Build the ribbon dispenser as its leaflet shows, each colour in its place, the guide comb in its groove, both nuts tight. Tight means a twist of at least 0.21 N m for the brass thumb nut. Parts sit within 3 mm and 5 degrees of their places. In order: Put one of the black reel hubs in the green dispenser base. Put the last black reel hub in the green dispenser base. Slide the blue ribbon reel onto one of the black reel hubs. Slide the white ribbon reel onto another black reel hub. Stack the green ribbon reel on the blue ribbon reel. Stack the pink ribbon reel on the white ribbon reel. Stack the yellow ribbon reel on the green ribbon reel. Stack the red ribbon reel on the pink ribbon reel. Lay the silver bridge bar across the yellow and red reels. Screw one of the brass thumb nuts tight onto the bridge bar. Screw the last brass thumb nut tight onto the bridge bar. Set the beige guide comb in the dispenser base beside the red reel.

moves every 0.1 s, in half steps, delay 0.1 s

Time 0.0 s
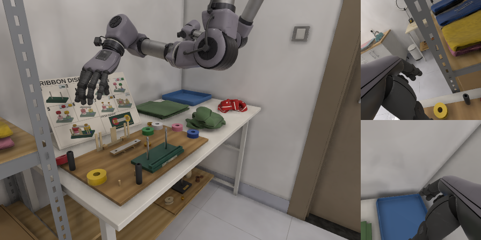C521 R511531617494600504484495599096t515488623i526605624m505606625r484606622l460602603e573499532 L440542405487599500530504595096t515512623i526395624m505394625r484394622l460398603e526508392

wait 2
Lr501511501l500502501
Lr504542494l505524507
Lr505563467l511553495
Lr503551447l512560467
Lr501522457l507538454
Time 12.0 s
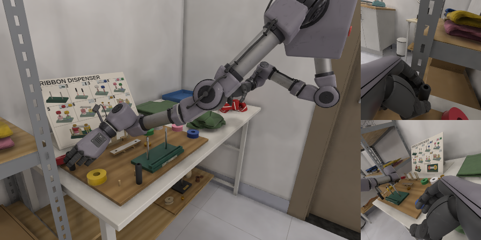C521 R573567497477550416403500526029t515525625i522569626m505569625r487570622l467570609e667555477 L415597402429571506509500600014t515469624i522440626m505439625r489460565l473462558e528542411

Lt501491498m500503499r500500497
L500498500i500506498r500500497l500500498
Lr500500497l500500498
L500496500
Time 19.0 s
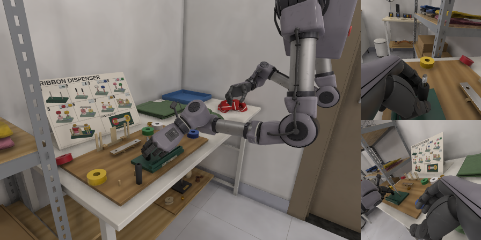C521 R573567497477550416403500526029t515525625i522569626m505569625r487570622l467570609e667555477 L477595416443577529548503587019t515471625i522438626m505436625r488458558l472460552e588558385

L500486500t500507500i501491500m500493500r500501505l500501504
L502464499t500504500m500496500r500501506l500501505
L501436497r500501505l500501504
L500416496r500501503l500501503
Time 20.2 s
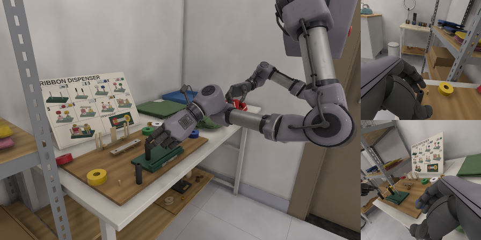C521 R573567497477550416403500526029t515525625i522569626m505569625r487570622l467570609e667555478 L486577394430568520530502595033t515477625i523429625m505429626r489460566l473462559e591545360

L521538455506470517500
L520546458508472516500
L514550469506480510500
L507548484502490506500
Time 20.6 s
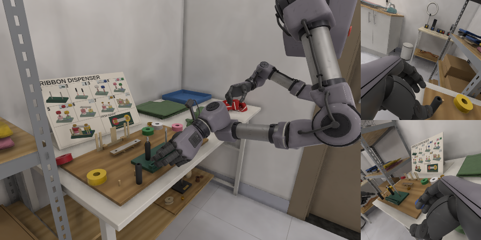C521 R573567497477550416403500526029t515525625i522569626m505569625r487570622l467570609e667555477 L489586385420560509511500599034t515477625i523429625m505429626r489460566l473462559e596546362

L503530497
L502512499
hold
hold
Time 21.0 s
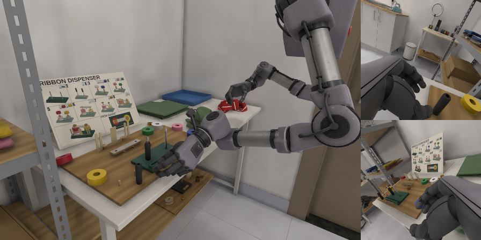C521 R573567497477550416403500526029t515525625i522569626m505569625r487570622l467570609e667555477 L490590385419559508510500600034t515477625i523429625m505429626r489460566l473462559e597547364

hold
hold
L485508501500498500500
L469516503
L455520505
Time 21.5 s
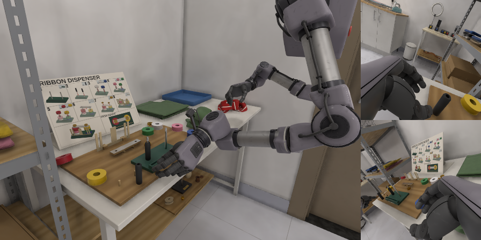C521 R573567497477550416403500526029t515525625i522569626m505569625r487570622l467570609e667555477 L487591385419559507509500600034t515477625i523429625m505429626r489460566l473462559e594548366

L455522505
L458520503
L467516504t500497500i500501500m500502500
L473514502t500493500i500504500m500505500
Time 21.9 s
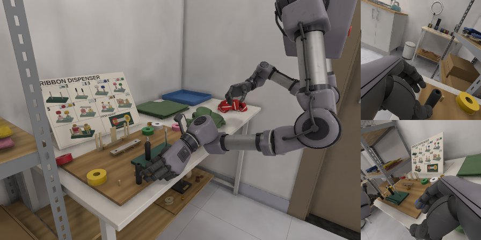C521 R573567497477550416403500526029t515525625i522569626m505569625r487570622l467570609e667555477 L478595386419559507509500600033t515477625i523429625m505429626r489460566l473462559e587551369

L477512502i500505500m500505500
L485506501t500494500i500505500m500506500
Lt500495500i500505500m500506500
Lt500495500i500505500m500506500
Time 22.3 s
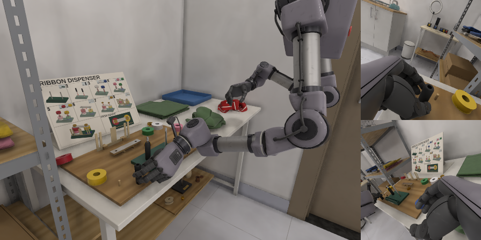C521 R573567497477550416403500526029t515525625i522569626m505569625r487570622l467570609e667555477 L474597386419559507509500600019t515469625i522435625m505436626r489460566l473462559e584552371

Lt500494500i500505500m500506500
Lt500497499i500501500m500501499
Lt501492497i500502499m500503498r500500499l500500499
Lt501490497i500503499r500500497l500500497
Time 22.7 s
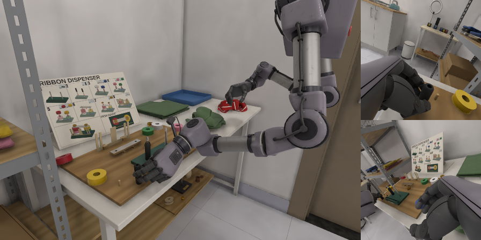C521 R573567497477550416403500526029t515525625i522569626m505569625r487570622l467570609e667555477 L475597386419559507509500600016t515469625i522437626m505438626r489460566l473462559e584552371

Lm500505498
Li500505499r500500497
Lr500500497l500500498
hold
